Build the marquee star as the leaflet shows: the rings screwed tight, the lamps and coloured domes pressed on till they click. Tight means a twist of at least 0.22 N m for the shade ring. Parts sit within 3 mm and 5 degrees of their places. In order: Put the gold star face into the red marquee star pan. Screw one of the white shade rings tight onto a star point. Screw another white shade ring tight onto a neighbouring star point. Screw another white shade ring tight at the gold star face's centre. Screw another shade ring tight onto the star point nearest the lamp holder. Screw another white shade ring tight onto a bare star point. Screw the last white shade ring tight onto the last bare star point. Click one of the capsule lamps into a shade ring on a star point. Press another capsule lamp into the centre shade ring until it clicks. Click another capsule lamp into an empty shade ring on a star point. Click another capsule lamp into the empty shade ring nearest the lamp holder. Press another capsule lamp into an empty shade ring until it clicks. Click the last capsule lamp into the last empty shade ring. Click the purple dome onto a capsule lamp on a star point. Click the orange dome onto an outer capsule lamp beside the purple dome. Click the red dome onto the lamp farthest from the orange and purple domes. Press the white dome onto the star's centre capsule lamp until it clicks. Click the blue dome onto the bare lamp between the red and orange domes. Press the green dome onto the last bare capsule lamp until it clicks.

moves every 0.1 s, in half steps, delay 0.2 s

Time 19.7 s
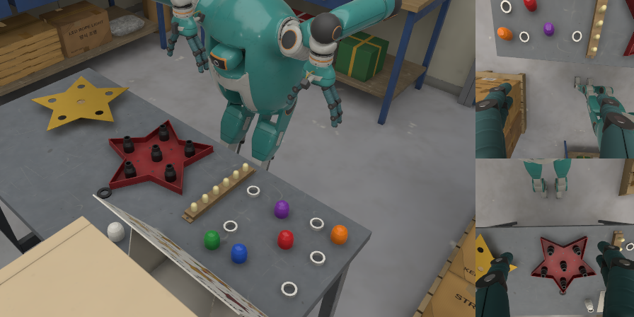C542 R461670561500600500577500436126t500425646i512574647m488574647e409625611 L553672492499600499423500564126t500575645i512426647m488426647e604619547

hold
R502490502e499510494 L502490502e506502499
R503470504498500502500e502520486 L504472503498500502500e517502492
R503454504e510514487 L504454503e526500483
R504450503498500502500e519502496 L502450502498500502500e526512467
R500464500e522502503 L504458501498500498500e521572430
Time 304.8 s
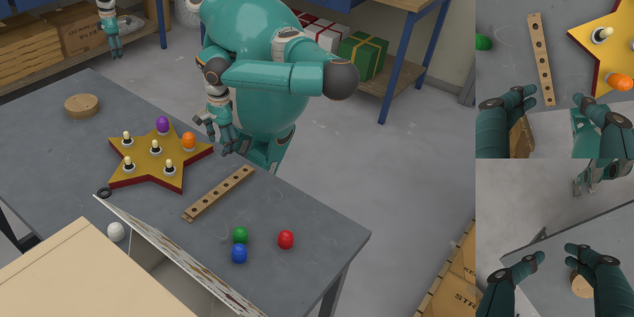C542 R386702632500600500547500412030t500476645i512523646m488523647e422628694 L490699486499600500441499580055t500537646i512465646m488464647e562631465

L575502403
L575500403
L575500403
L575500403
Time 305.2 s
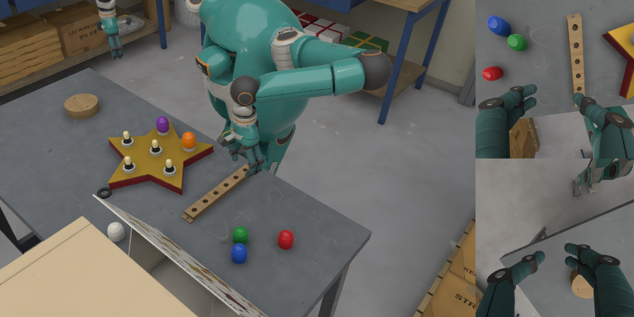C542 R386702632500600500547500412030t500476645i512523646m488523647e422628694 L507699465499600501441499580055t500537646i512465646m488464647e581629473

L575502403e526504518
L573506405
L566516410
L549558438
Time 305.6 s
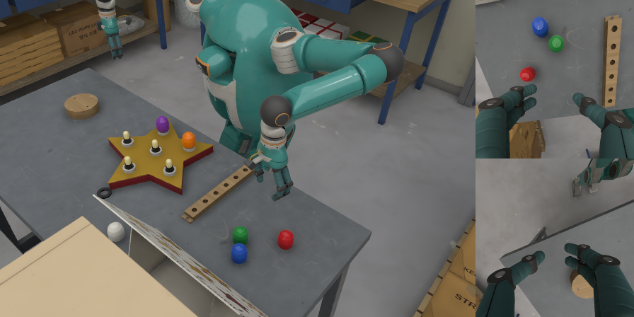C542 R386702632500600500547500412030t500476645i512523646m488523647e422628694 L523699444500600500441499580055t500537646i512465646m488464647e589629479

L522594471
L507590491
L502564498
L500532500
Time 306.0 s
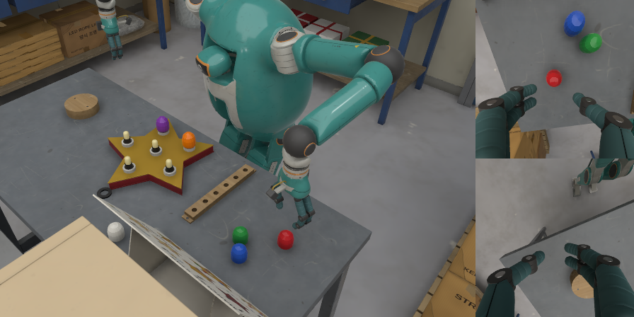C542 R386702632500600500547500412030t500476645i512523646m488523647e422628694 L534710430500600500441500580055t500537646i512465646m488464647e588630477

L500512502
hold
L500500500
hold
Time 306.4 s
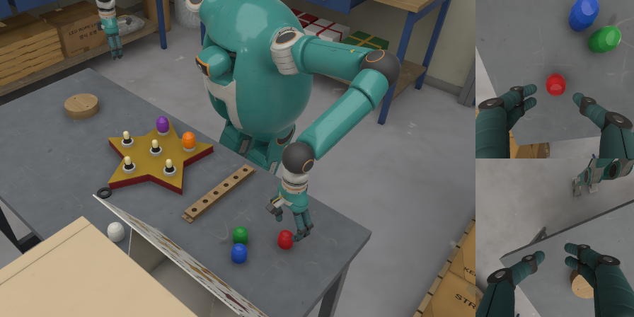C542 R386702631500600500547500412030t500476645i512523646m488523647e422628694 L534719430500600500441500581055t500537646i512465646m488464647e586631476

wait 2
L496518501
L494534503
L496542501
L498542500t500496500i500504501m500504500
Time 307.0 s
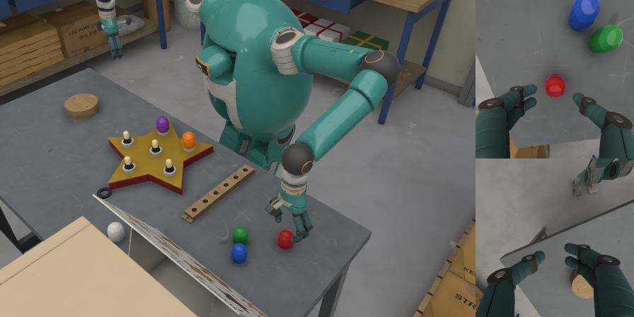C542 R386702632500600500547500412030t500476645i512523646m488523647e422628694 L533722430500600500441500581055t500537646i512465646m488464647e585631475

L500538500t500495500m500505500
L502532500t500495500i500505500m500505500
L500518500t500495500i500505500m500505500
L500506500t500495500i500506500m500506500
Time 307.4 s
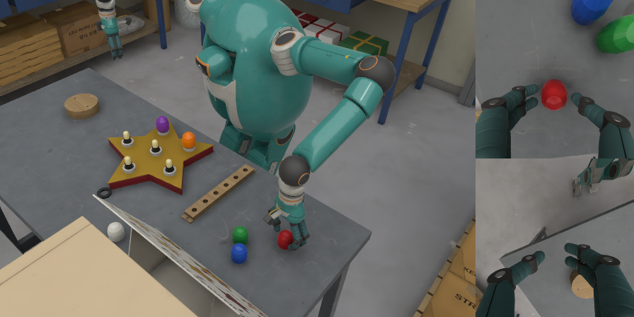C542 R386702631500600500547500412030t500476645i512523646m488523647e422628694 L533730430500600500441500581049t500533646i512467647m488467647e582633473

Lt500495500i500505500m500506500
Lt500495500i500505500m500506500
Lt500495500i500506500m500506500
Lt500499500i500501500m500501500
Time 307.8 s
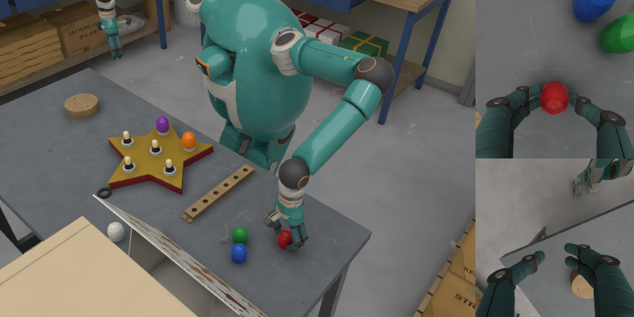C542 R386702632500600500547500412030t500476645i512523646m488523647e422628694 L533732430500600500441500581038t500528646i512473647m488473647e582634472

L500498500t500488496i500509497m500509497
L500482500t500477491i500517494m500517494
L500460500t500469486i500524491m500524491
L500438500m500522492
L500426500m500523492
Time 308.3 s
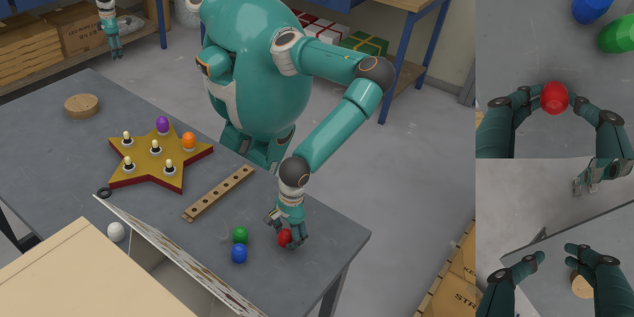C542 R386702631500600500547500412030t500476645i512523646m488523647e422628694 L533729430500600500441500581033t500526645i512475647m488475646e582634473

L500436500
L500458500i500524491
L498480500
hold
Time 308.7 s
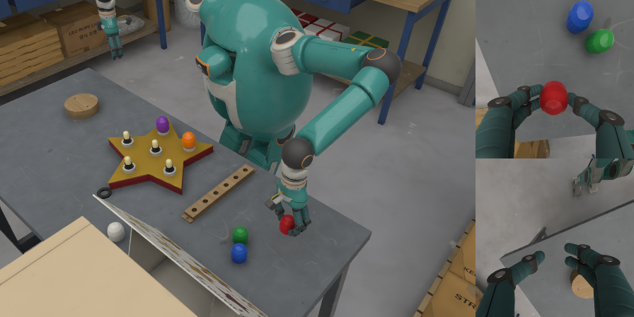C542 R386702632500600500547500412030t500476645i512523646m488523647e422628694 L533715430500600500441500581033t500525645i512475646m488476646e586631476

hold
hold
B502500495
B506501481
B512503463
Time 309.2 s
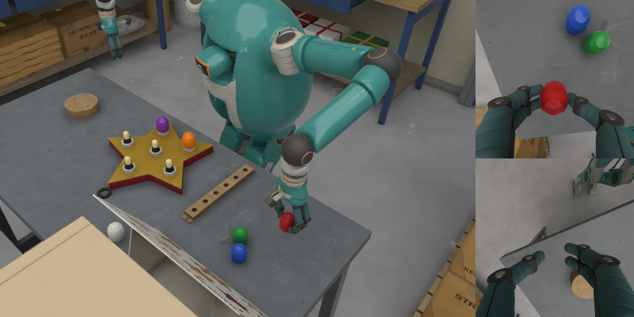C542 R386702631500600500547500412030t500476645i512523646m488523647e422628694 L533714430500600500441500581033t500525645i512475646m488476646e587630477

B517503449
B519503444
B518503448
B514503459
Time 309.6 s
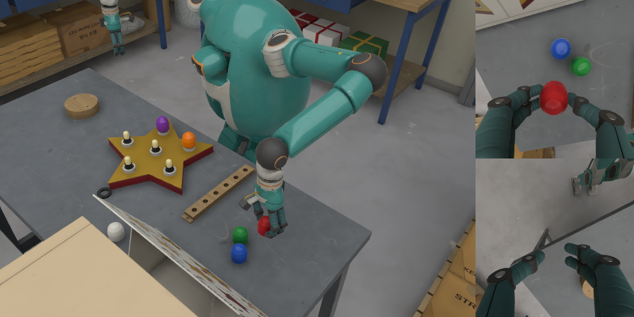C542 R387702640500600500538500407030t500476645i512523646m488523647e430628699 L514714426500600500449500586033t500525645i512475646m488476646e572630467

L504498503500500500500 B507501478
hold
L504498503
hold
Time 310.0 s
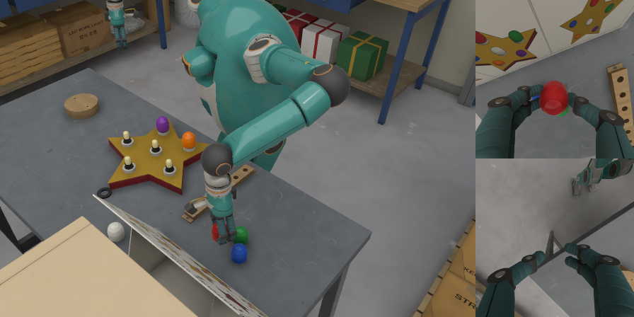C542 R389702651500600500526500404030t500476645i512523646m488523647e439628704 L489714422500600500460500592033t500525645i512475646m488476646e552630456

hold
hold
hold
hold
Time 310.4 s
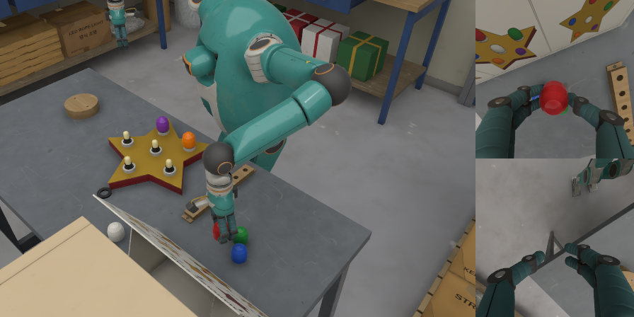C542 R390702651500600500527500404030t500476645i512523646m488523647e439628704 L490714423500600500459500591033t500525645i512475646m488476646e552630457

L486482514
L468466532
L444466557
L425476577
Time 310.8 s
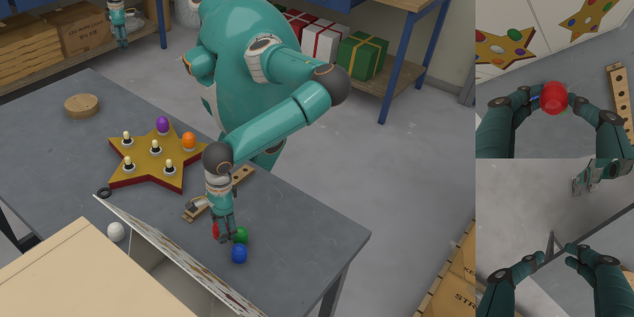C542 R390702651500600500527500404030t500476645i512523646m488523647e439628704 L489712424500600500459500591033t500525645i512475646m488476646e552630456

L416486588
L414492588
L414496588
L414498590500500500500
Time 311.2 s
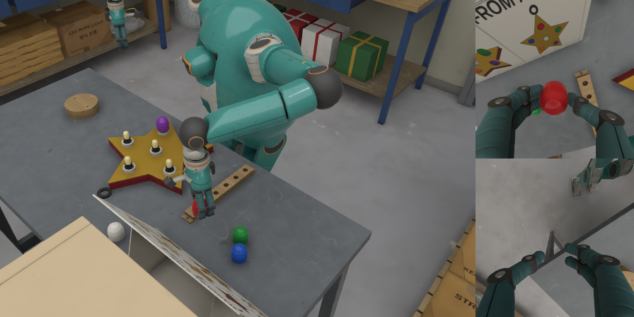C542 R390702651500600500527500404030t500476645i512523646m488523647e439628704 L475707439500600500459500591033t500525645i512475646m488476646e546631454

L414498588e411508484
L412498587
L412498587
L414500590
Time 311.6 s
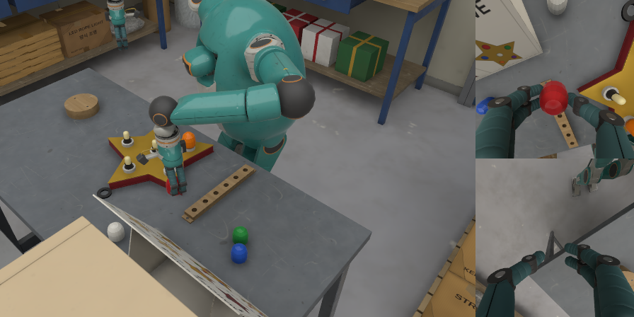C542 R390702651500600500527500404030t500476645i512523646m488523647e439629704 L456706458500600500459500591033t500525645i512475646m488476646e529634450

L414498590
L414500590
L414502590e389506532
L418508586
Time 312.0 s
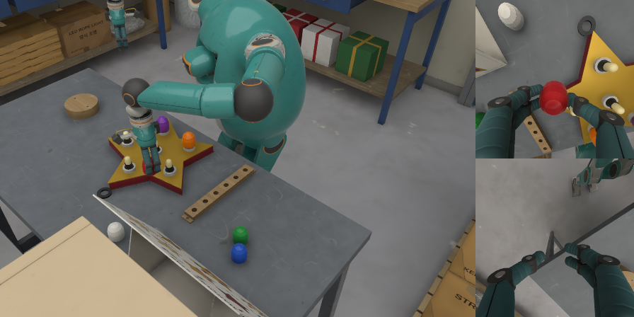C542 R390702651500600500527500404030t500476645i512523646m488523647e439628704 L437706478500600500459500591033t500525645i512475646m488476646e506637450

L437514566
L458518543
L479512519
hold
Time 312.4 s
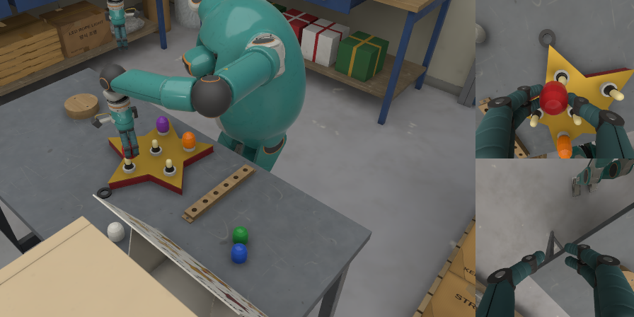C542 R390702651500600500527500404030t500476645i512523646m488523647e439629704 L421708495500600500459500591033t500525645i512475646m488476646e485639457

Lt500472489i500525491
L502500500
hold
hold
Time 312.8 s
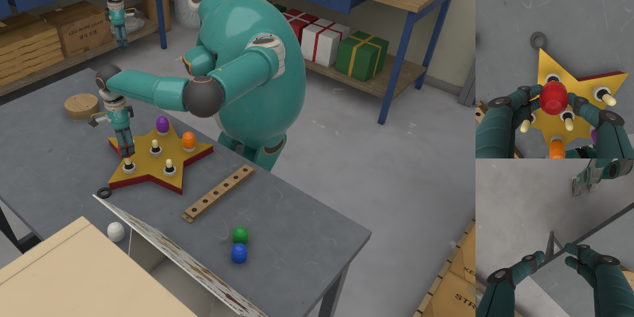C542 R390702651500600500527500404030t500476645i512523646m488523647e439628704 L418709498500600500459500591033t500525645i512475646m488476646e482640459

hold
L501502496498500500500
L501504494496500501500
L501518496
L500530500
